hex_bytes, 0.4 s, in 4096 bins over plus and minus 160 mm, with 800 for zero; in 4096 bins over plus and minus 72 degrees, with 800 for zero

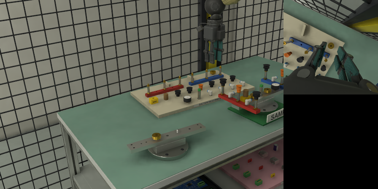R 291 476 1424, -1 100 0, 81 0 58, 36. Base. Camera 570, -3 41 91, 100 7 0

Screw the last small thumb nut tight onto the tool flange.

80C81481C800800800AE7800800800
